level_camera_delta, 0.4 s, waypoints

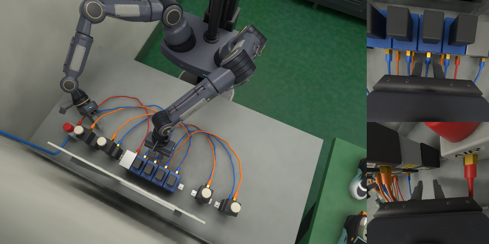R -386 1011 352, 40 67 -62, -66 68 32, 27. L -105 962 197, -17 92 -35, -90 0 43, 26. Base. Camera 1060, 0 94 35, 100 0 0

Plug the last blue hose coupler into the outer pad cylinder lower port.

R483463523500503502500 L507468511500500500508 B500500500
